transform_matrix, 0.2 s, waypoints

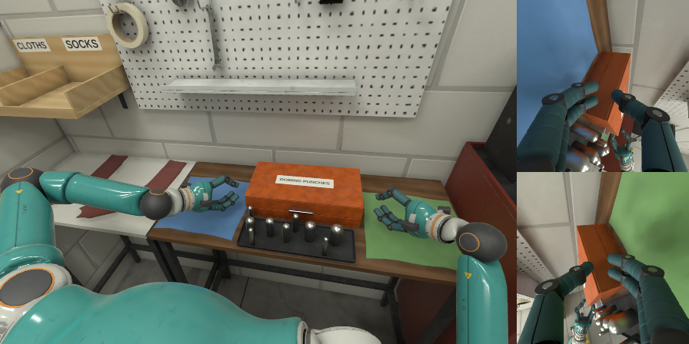R 514 -380 76, 76 51 -40, -33 -22 -92, 20, tips 0 -22 146, 12 15 147, -12 15 147. L 534 36 74, 72 -57 -41, 32 -25 91, 18, tips 0 21 146, 12 -14 147, -12 -14 147. Base. Camera -34 -179 596, 77 18 -61, 17 -98 -7
right matrix: 0.558 -0.329 0.762 0.514 -0.830 -0.223 0.511 -0.380 0.002 -0.917 -0.398 0.076; gripper: 0.020; thumb: 0.000 -0.022 0.146; index: 0.012 0.015 0.147; middle: -0.012 0.015 0.147
left matrix: 0.621 0.320 0.716 0.534 0.784 -0.251 -0.568 0.036 -0.002 0.914 -0.407 0.074; gripper: 0.018; thumb: 0.000 0.021 0.146; index: 0.012 -0.014 0.147; middle: -0.012 -0.014 0.147
base: 0.000 0.000 0.000

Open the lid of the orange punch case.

right matrix: 0.557 -0.330 0.762 0.517 -0.831 -0.223 0.510 -0.379 0.002 -0.917 -0.398 0.070; gripper: 0.009; thumb: 0.000 -0.016 0.146; index: 0.012 0.009 0.147; middle: -0.012 0.009 0.147
left matrix: 0.621 0.320 0.715 0.535 0.784 -0.252 -0.568 0.035 -0.001 0.913 -0.407 0.069; gripper: 0.007; thumb: 0.000 0.015 0.146; index: 0.012 -0.008 0.147; middle: -0.012 -0.008 0.147
